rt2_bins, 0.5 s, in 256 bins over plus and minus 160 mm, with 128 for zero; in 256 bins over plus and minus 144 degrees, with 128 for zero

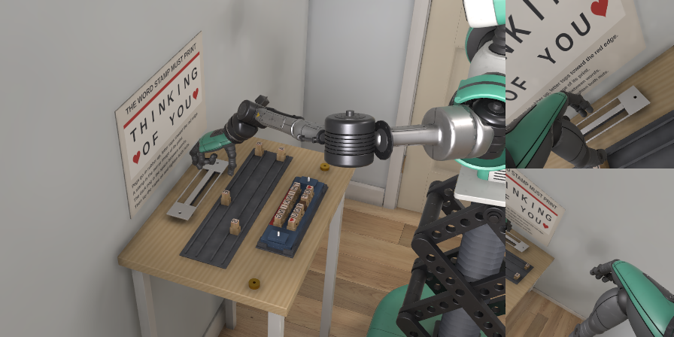R 442 -179 1278, 0 0 -100, 100 0 0, 96, tips 15 -12 123, 21 106 124, 4 106 125, -13 107 122, -28 104 102. L 644 214 925, 3 1 -100, -100 -1 -3, 65, tips 15 -7 125, 24 -88 126, 6 -88 125, -10 -40 65, -21 -39 59. Base. Camera 45 1426 1939, 30 -74 -60, -92 -38 0

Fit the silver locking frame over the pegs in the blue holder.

0 128 128 128 128 128 128 0 128 128 128 128 128 128 128 128 128 128 128 128 128 128 128 154 135 99 128 129 128 66 127 136 127 128 124 128 128 124 128 128 128 129 128 128 129 128 128 128
